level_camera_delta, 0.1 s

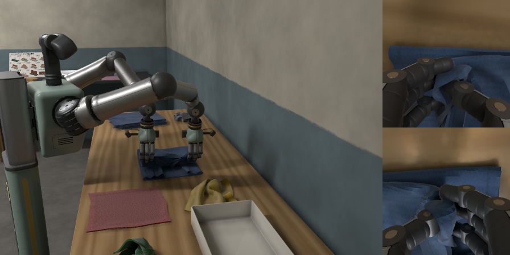R 8 604 1539, -5 99 16, 20 16 -97, 0, tips 0 -5 142, 23 2 144, 0 13 147, -23 4 144. L -206 602 1504, -6 100 -1, -20 0 98, 0, tips 0 4 142, 23 -2 143, 0 -14 147, -23 -4 144. Base. Camera 674, 0 29 96, 100 0 0

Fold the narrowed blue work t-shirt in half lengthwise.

R503509490501501499499t500509495i500499499m500487495r500498499 L502510490500500500499t500491495i500499500m500511496r500501499 B500500500
